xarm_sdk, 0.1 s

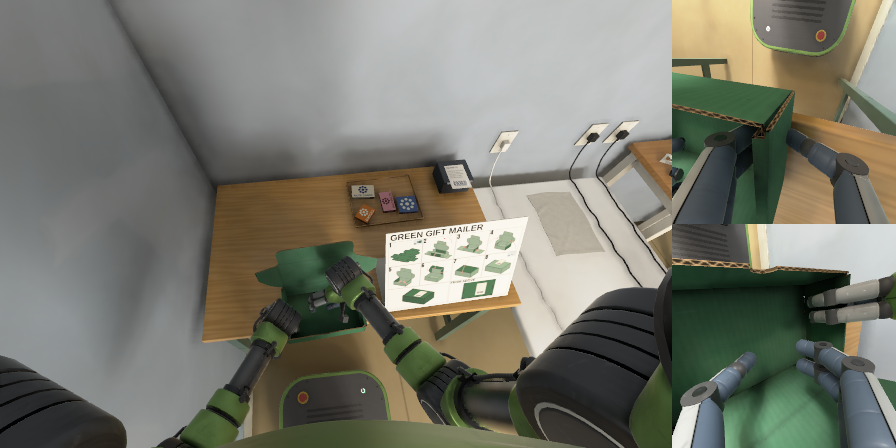R 372 15 76, -4 57 -82, -5 82 57, 44, tips 0 -40 149, 12 21 146, -12 21 147. L 326 124 30, 15 -23 -96, -5 97 -23, 3, tips 0 9 141, 12 -11 145, -12 -12 145. Base. Camera 99 -7 1022, 51 -5 -86, -10 -99 0
right.set_servo_cartesian([372.0, 15.4, 75.9, 145.0, -0.3, -176.4])
right.set_gripper_position(295)
right.move_thumb(0.0, -40.0, 148.9)
right.move_index(11.5, 21.1, 146.4)
right.move_middle(-11.5, 20.8, 146.6)
left.set_servo_cartesian([325.6, 123.5, 29.6, -166.3, 7.5, -175.1])
left.set_gripper_position(20)
left.move_thumb(0.0, 8.9, 140.7)
left.move_index(11.5, -10.8, 144.9)
left.move_middle(-11.5, -11.5, 144.5)
base.move(0.0, 0.0, 0.0)

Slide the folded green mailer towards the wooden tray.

right.set_servo_cartesian([384.5, 59.4, 113.5, 134.7, 2.1, -176.6])
right.set_gripper_position(188)
right.move_thumb(0.0, -23.4, 145.3)
right.move_index(11.5, 20.4, 146.5)
right.move_middle(-11.5, 20.5, 146.7)
left.set_servo_cartesian([325.5, 123.4, 28.3, -166.2, 7.4, -175.1])
left.set_gripper_position(0)
left.move_thumb(0.0, -7.9, 132.4)
left.move_index(11.5, 8.2, 135.9)
left.move_middle(-11.5, 4.4, 137.5)
base.move(0.1, -0.1, 0.0)
